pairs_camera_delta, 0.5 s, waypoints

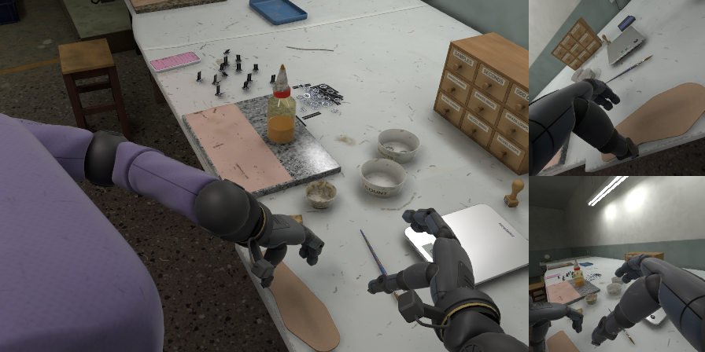R 166 96 618, -49 3 87, 57 -75 34, 83, tips 17 -11 104, 26 92 107, 7 92 107. L 37 144 782, 1 76 65, -81 39 -44, 69, tips 17 1 106, 26 -83 106, 7 -83 106. Camera 666, 0 -76 -64

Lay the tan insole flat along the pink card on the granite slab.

R: position x=-1 y=+0 z=+0 | L: position x=-1 y=+8 z=+5 rotation rx=-0.2 ry=+0.0 rz=+0.1 grip=+3 thumb thumb_x=+0 thumb_y=+2 thumb_z=+0 index index_x=+0 index_y=+0 index_z=+0 middle middle_x=+0 middle_y=+0 middle_z=+0
